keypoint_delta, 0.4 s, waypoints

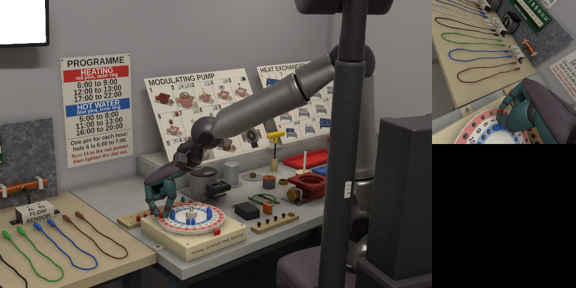R -128 517 1164, 0 100 0, -96 0 29, 0, tips 15 36 124, 16 57 125, 6 45 63, -10 43 56, -22 42 51. Base. Camera 585, 0 28 96, 100 -1 0

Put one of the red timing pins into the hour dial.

R500501500505499498495499502t501496500i500503500m500500500r500499500l500500500
